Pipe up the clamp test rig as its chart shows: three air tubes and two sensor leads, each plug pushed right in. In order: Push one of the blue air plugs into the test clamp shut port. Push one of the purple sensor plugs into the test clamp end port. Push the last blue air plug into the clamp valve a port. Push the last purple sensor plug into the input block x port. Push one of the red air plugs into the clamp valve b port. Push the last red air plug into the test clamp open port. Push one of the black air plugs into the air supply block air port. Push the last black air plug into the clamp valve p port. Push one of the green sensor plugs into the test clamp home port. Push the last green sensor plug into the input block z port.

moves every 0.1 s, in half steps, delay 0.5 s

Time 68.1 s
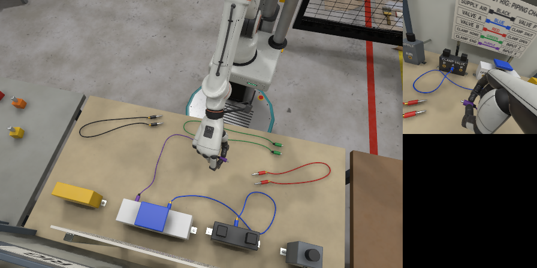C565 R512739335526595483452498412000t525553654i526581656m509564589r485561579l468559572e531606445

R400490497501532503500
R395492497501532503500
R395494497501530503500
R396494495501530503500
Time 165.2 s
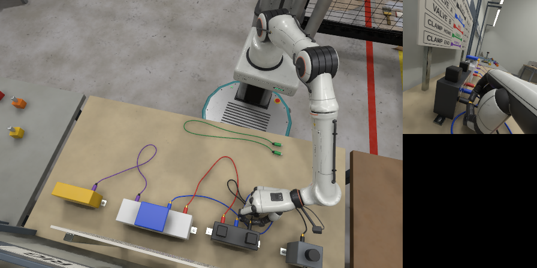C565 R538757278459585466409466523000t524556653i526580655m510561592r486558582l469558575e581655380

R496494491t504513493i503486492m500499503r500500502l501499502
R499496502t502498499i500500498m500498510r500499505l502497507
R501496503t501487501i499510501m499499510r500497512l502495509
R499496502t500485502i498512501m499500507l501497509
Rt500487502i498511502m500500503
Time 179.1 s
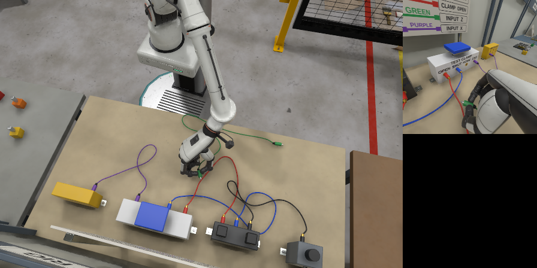C565 R489751324514591460402505479000t524551654i526579656m509564589r485561580l468559572e479626433

R426510473498530499500
R453518473498522499500
R478516482499514502500
R493506492
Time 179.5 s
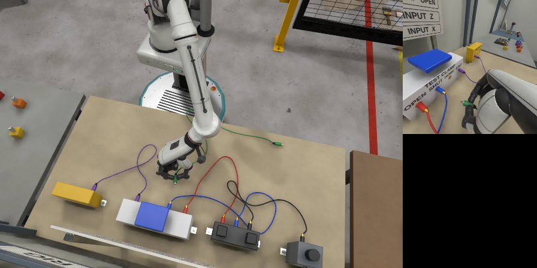C565 R466751319503591459400506507000t524551654i526579656m509564589r485561580l468559572e473629427

hold
Rt504520490i504481489m500501499r500501499
Rt504515493i503485492m500501497r500502497l500501498
Rt503511495i502489494
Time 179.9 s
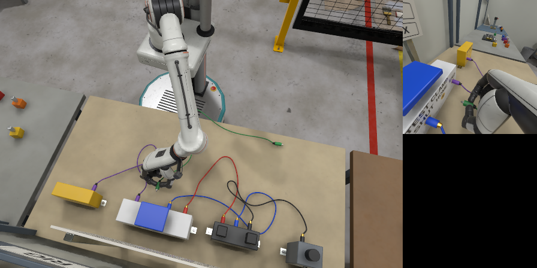C565 R452754313496591459404508527000t524551654i526579656m509564589r485561580l468559572e469636420

Rt503510496i502490495m500500499r500501499l501500499
R501498503m500500501r500500501l501499501
hold
hold
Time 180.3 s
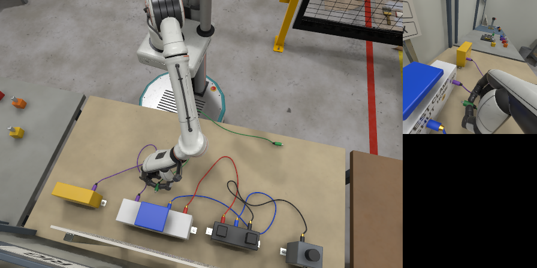C565 R452755312494591459404507528000t525551654i526579656m509564588r485561579l468560572e469639418

hold
R496500487504498497500
R492502471506496497500t502511495m500499501l501500501
R489502460
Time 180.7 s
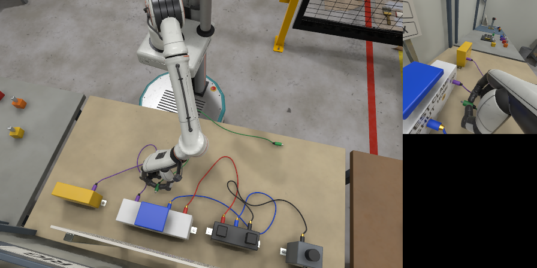C565 R452755312494591459404507528000t526551654i526579657m509565587r486562578l468560571e469639418

R490498459503500499500t502513494i502487493r500499500
R490496463t503516492i503485491
R492496469t503518491i504483490
R494498477t503520490i504481488
R497496485
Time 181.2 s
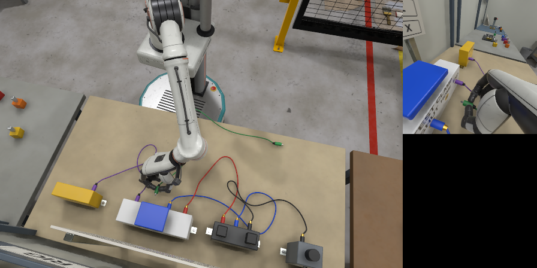C565 R451755309496592461404507527000t526551654i526579657m509564588r486562579l468560572e468641416

R498494490t503517492i503484490r499501499
R499496488i503483491
R498498486498498499500t504520490i504481489
R498496483t505522489i505479487
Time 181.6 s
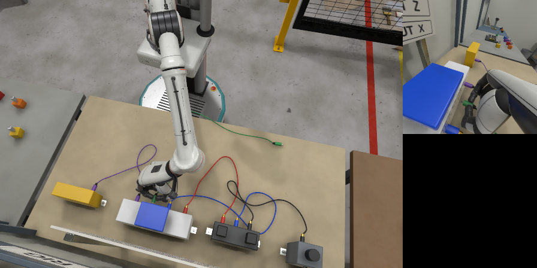C565 R449755300496593463404507527000t526551654i526579657m509564588r486561579l469560572e467649411

Rt505523488i504477485
Ri505478486
hold
hold
